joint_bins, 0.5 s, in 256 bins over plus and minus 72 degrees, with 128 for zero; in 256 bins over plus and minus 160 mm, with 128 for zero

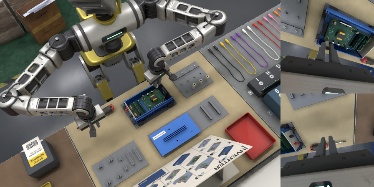R joints 91 64 -84 122 -86 96 -125, 368 -250 120, 0 0 -100, 5 -100 0, 11. L joints 96 35 -93 128 -86 87 -77, 312 89 97, 0 0 -100, 18 -98 0, 13. Torso joints 340. Base. Camera 835 -209 1155, -43 17 -89, 48 87 -7

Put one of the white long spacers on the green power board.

128 128 128 128 128 128 128 25 127 127 127 129 125 127 129 1 128 128 128 128
